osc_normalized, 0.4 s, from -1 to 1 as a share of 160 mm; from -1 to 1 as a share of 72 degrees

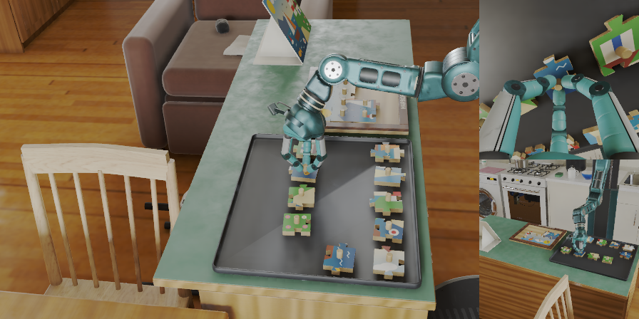R 532 -82 33, 0 0 -100, -95 -32 0, 10, tips 0 -14 152, 11 6 153, -12 7 152. Base. Camera 618 1096 879, 5 -82 -57, -100 0 -7

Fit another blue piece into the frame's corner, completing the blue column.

[0.000, 0.000, 0.048, 0.000, 0.000, 0.000, 1.00, 0.000, 0.030, -0.019, -0.045, -0.025, -0.030, 0.047, -0.021, -0.026, 0.000, 0.000, 0.000]
